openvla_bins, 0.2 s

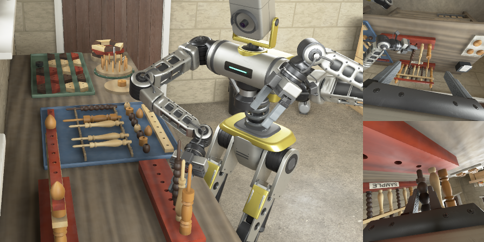R -15 208 1452, -40 77 -50, 90 23 -37, 23. L 215 -20 1298, -58 76 29, 11 43 -90, 110. Base. Camera 918, 6 -90 -43

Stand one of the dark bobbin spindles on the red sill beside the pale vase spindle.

129 131 128 128 128 128 0 128 128 128 128 128 128 255 128 128 128
